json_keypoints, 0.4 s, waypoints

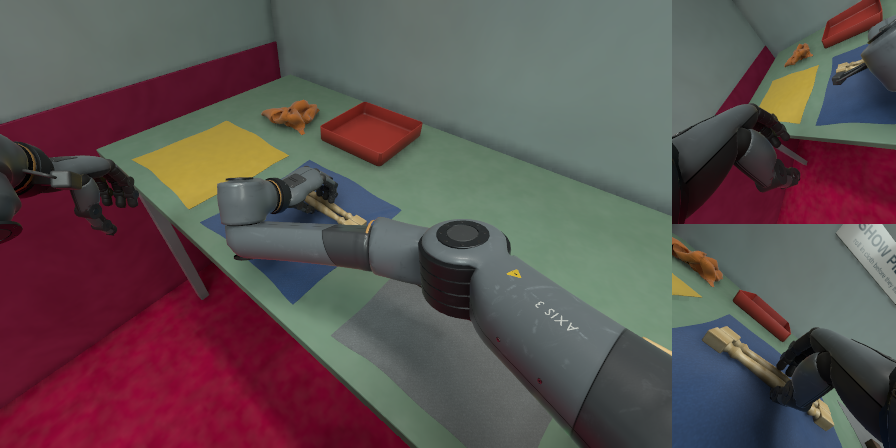R 658 75 28, 33 -31 -89, 71 -54 45, 26, tips 17 24 124, 25 67 124, 6 67 124, -14 65 121. L 483 380 141, 4 0 -100, -100 -7 -4, 44, tips 17 -17 123, 26 -77 124, 6 -77 125, -15 -77 121. Base. Head 3 46. Camera 131 4 495, 70 3 -72, 5 -100 0
{"right": {"points": [618.9, 112.1, 135.2, 642.1, 87.9, 17.7, 674.7, 62.9, 38.3], "thumb": [16.7, 24.2, 123.9], "index": [25.3, 66.6, 124.5], "middle": [5.6, 66.7, 124.1], "ring": [-14.2, 64.9, 121.2]}, "left": {"points": [478.1, 380.2, 261.2, 451.1, 377.9, 140.0, 514.7, 382.1, 142.5], "thumb": [16.7, -16.8, 123.5], "index": [26.3, -77.1, 124.5], "middle": [5.6, -77.2, 124.7], "ring": [-15.3, -77.2, 120.7]}, "base": [0.0, 0.0, 0.000], "head": [0.050, 0.798]}

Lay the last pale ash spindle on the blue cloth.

{"right": {"points": [618.7, 112.4, 135.2, 640.3, 89.4, 16.6, 676.2, 61.9, 39.3], "thumb": [16.7, 22.3, 123.7], "index": [25.5, 71.2, 124.5], "middle": [5.6, 71.1, 124.1], "ring": [-14.5, 71.4, 121.3]}, "left": {"points": [478.0, 380.1, 261.2, 451.0, 377.8, 140.1, 514.7, 382.0, 142.6], "thumb": [16.8, -16.6, 123.5], "index": [26.5, -77.4, 124.5], "ring": [-15.5, -77.2, 120.7]}}
